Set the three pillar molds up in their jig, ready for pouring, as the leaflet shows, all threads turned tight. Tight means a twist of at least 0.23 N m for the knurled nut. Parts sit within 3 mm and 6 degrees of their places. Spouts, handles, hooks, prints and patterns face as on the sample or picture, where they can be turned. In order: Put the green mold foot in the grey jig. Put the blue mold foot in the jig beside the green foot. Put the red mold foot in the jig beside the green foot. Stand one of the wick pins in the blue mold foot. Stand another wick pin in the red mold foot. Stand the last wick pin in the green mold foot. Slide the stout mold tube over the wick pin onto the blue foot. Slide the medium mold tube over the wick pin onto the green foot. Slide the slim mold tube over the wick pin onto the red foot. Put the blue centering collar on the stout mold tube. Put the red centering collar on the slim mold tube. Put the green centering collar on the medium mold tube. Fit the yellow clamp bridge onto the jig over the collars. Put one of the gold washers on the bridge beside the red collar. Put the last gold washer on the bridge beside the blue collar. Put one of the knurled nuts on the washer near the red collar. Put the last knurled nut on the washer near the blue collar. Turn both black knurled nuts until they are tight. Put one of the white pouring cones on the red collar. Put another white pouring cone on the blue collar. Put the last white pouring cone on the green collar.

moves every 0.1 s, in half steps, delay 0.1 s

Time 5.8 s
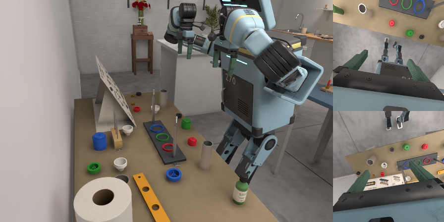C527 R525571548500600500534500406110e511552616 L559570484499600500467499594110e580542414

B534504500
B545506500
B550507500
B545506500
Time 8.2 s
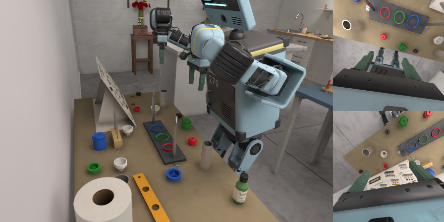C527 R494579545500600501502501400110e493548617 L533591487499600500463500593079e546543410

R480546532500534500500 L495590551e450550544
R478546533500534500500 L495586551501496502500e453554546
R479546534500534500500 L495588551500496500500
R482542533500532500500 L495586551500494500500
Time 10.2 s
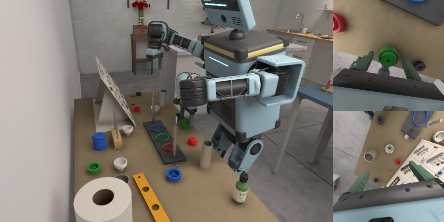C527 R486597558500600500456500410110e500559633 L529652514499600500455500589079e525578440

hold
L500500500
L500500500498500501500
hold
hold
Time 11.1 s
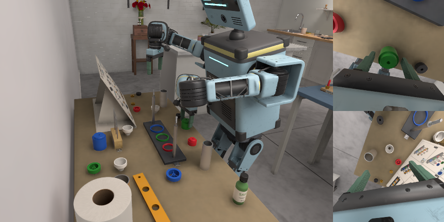C527 R486597558500600500456500410110e500559633 L529653514499600499455500589065e525579440

hold
hold
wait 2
L491482491500506500500
L481466483500512500500
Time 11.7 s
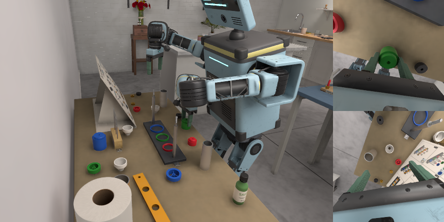C527 R486597558500600500456500410110e500559633 L529653514499600499455500589051e525579440

L471464472500518500500
L464472462500524500500
L455476453500530500500
L450478446500536500500e519474451
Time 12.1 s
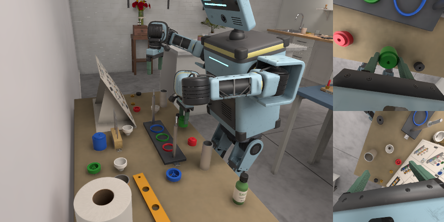C527 R486597558500600500456500410110e500559633 L524646508499600499468500595051e527574433

L447480443500538500500e520474453
L447480443500538500500e521480457
L445480444500538500500e521486461
L445480444498538501500e519486466
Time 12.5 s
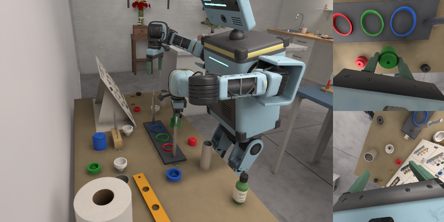C527 R486598558500600500456500410110e500559633 L513642495499600500494500600051e532569423

L450486446498536501500e517490470
L455492453500536500500e515496475
L465504463500534500500e510504484
L475516474500530500500e505508491
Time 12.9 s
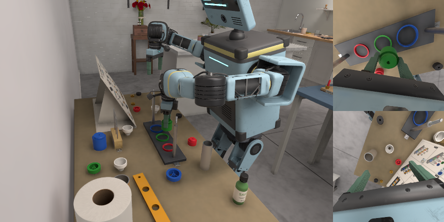C527 R486598558500600500456500410110e500559633 L502639484499600499522501598051e536567417

L486526484500524500500
R500500500 L492524493498518501500
L496514497498510501500
hold
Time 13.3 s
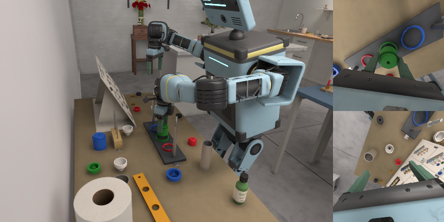C527 R486597558500600500455500410110e500559633 L498643479499600499540501592051e536569415

hold
hold
L501510502
L501522502503500501500
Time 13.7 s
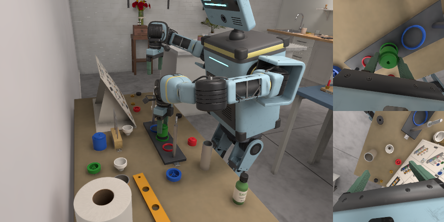C527 R486597558500600500456500410110e500559633 L498644479499600499541502591051e536570416

L501522502
L500516500
L500514500
L500512500
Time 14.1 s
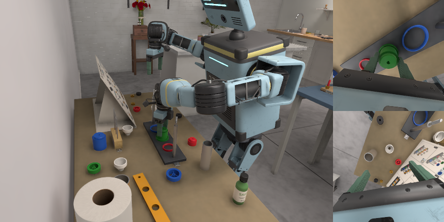C527 R486597558500600500456500410110e500559633 L498648480499600500541501591051e536573416

L500506500
L500502500
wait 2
L500504500500500500513
hold
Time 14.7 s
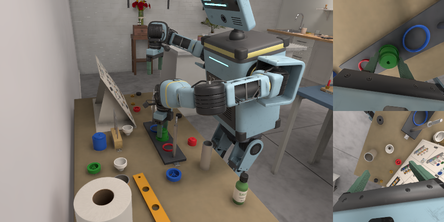C527 R486597558500600500456500410110e500559633 L498649480499600499541501591051e536573416

L500502500
hold
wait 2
L500476500500500500524
L499452498
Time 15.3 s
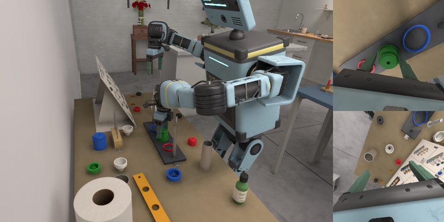C527 R486597558500600500456500410110e500559633 L498649480499600499541501591066e536573416

L495432498502500504500
L488426499503500507500e509456491
L473436495503498507500
L457454489503498505500
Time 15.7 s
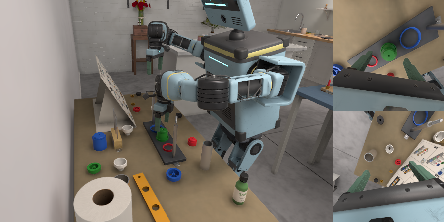C527 R486597558500600500456500410110e500559633 L496635479495600501541501591088e538564414

L439466484503498507500
L426466484504500509500
L414466481504500509500
L406466478505498511500e488490521
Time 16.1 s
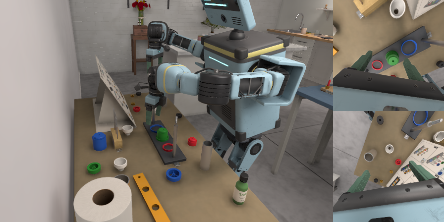C527 R486598558500600500456500410110e500559633 L482626476490599504540501592088e537563415

L401466478505498511500e485490525
L400462476503498512500e483494530
L403466477503498512500e481500535
L402464476504498514500e479498541
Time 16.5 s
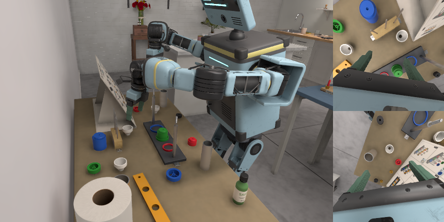C527 R486598558500600500456500410110e500559633 L464620471483598507539501592088e534562420

L403468477505498511500e476502551
L403470477505498511500e473504564
L414482481503498512500
L426496484503498512500
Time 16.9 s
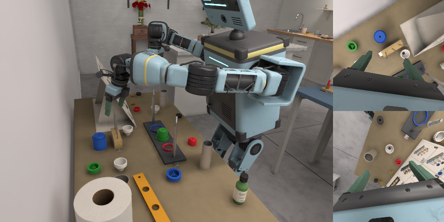C527 R486598558500600500456500410110e500559633 L443612465475596510538500593088e528562432

L438520485503498512500
L451552490504498514500
L466580494504498514500
L483594497504498514500
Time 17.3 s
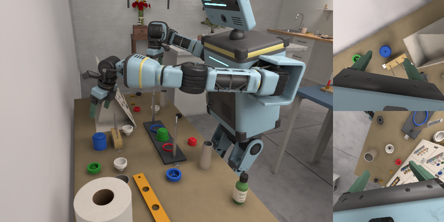C527 R486597558500600500456500410110e500559633 L430616462467594512537501593088e524568444

L494584501503498512500
L500566500503500507500
L501540502503500505500
R500500500 L500518500
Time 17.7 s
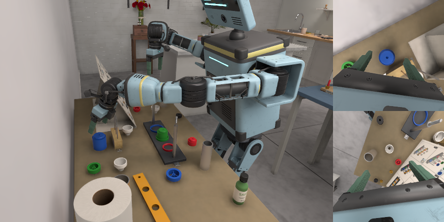C527 R486597558500600500456500410110e500559633 L428634461460591514536501593088e525578440

L500506500
hold
hold
L498516501
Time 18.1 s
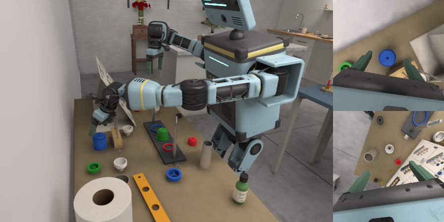C527 R486597558500600500455500410110e500559633 L428636461459590515536501593088e526580439

L498532501e498510514
L500542500e498514514
L499538498e499518512
L500534500e499520512
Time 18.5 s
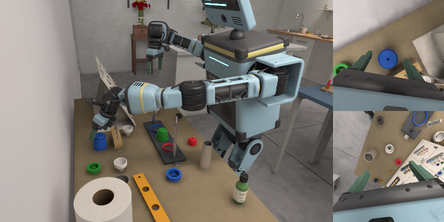C527 R486597558500600500456500410110e500558633 L427643461459590515536501593088e525582441

L500522500
L500510500
hold
hold
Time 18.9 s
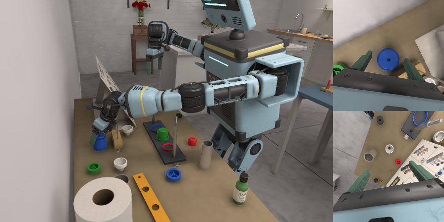C527 R486597558500600500456500410110e500559633 L427646461460590515536501593088e525584443

hold
L499504498499500503465
hold
hold
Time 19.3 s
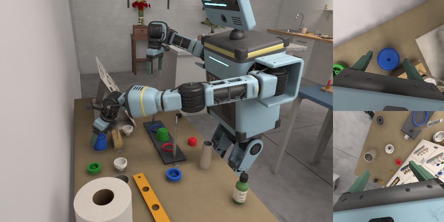C527 R486598558500600500456500410110e500559633 L428647461460591514535501594071e525585444

hold
hold
hold
L497502499499502503493
L497502499499502503504
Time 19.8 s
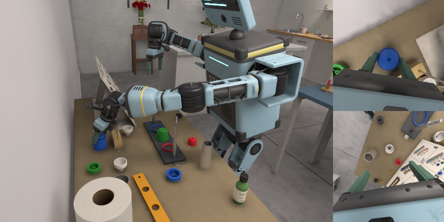C527 R486597558500600500456500410110e500559633 L428647461460591514536501593059e525585444

hold
hold
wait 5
L499476498
L499448498
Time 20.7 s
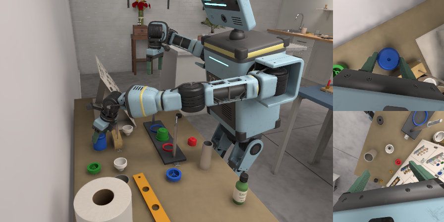C527 R486597558500600500456500410110e500559633 L428647461460591514536501593059e525585444

L500414500
L503398501
L500390500501502497500
L501390502
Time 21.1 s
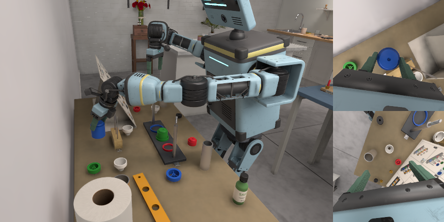C527 R486597558500600500456500410110e500559633 L428628461459590514536502593059e525576439

L506394508500502500500e504438494
L516400510
L538424520500502500500
L557450533500504500500
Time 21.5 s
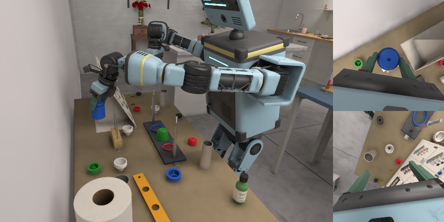C527 R486597558500600500456500410110e500559633 L430605463460590515537501593059e526564438

L573478543
L588498549e531478439
L595510555502502499500e529480449
L597514556e525486459
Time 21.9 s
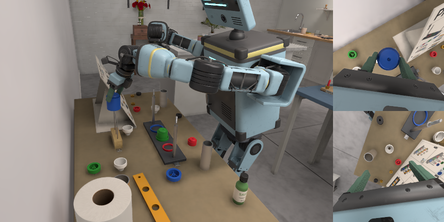C527 R486597558500600500456500410110e500559633 L446602473459590515539502592059e532558424

L595514557e519488471
L595514555499504498500e515488480
L595512555e511490486
L595514557e506488495
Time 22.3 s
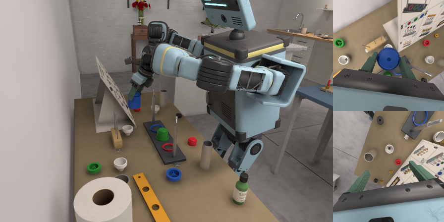C527 R486597558500600500456500410110e500559633 L466604486460590516541502591059e537554418

L592524554502502499500e503492501
L586536550
L567558539500502500500
L543582526500504500500
